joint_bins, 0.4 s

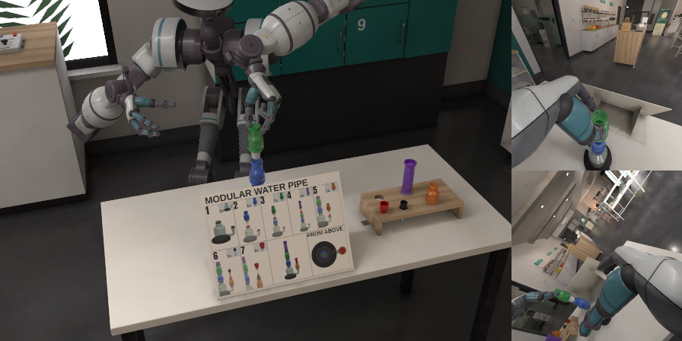R joints 67 45 -19 133 56 -50 105, 674 -65 1070, 14 98 -11, 98 -16 -13, 119, tips 21 -14 152, 30 130 154, 6 130 155. L joints 4 135 41 115 75 -70 137, 789 274 1108, 46 -23 -86, -46 -89 -1, 18, tips 22 -31 153, 23 -83 155, 9 -56 78. Torso joints 289. Base. Camera 2367 524 1979, -83 -14 -54, -14 99 -4

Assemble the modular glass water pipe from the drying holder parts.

128 128 128 128 128 128 128 255 128 128 128 128 128 128 128 128 128 128 126 127 131 123 130 133 6 128 128 128 128 128 128 128 128 128 128 128 128 128
